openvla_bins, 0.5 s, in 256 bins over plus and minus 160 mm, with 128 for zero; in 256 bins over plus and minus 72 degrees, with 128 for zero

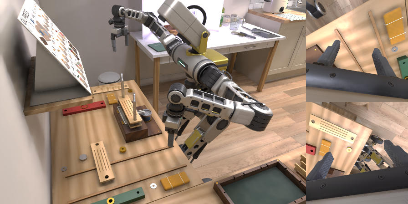R -199 -344 1367, -2 83 56, 53 -47 71, 110. L 81 142 891, -2 82 57, -30 53 -79, 70. Base. Camera 1539, 2 -83 -56

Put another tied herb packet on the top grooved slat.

128 128 128 128 128 128 255 147 185 88 129 88 101 163 128 128 128
